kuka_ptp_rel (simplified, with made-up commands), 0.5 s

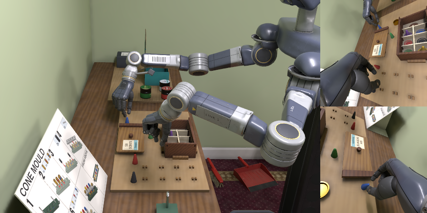R joints 22 73 -55 34 85 -76 -56, 663 -169 74, -8 4 -100, 49 87 0, 7, tips 15 31 125, 15 62 126, 7 43 74, -10 40 66, -21 39 59. L joints 54 82 -80 87 96 -66 -26, 539 192 147, 0 0 -100, -58 82 0, 7, tips 15 -31 124, 16 -62 125, 6 -44 74, -10 -40 66, -21 -39 60. Torso joints 510. Base. Camera 602 1225 755, -5 -91 -42, -100 4 4

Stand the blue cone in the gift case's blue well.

R: PTP_REL {A1 -0.38, A2 -1.47, A3 0.18, A4 -0.98, A5 -0.52, A6 1.43, A7 -1.03}
R: GRIP(6.8)
L: GRIP(6.7)
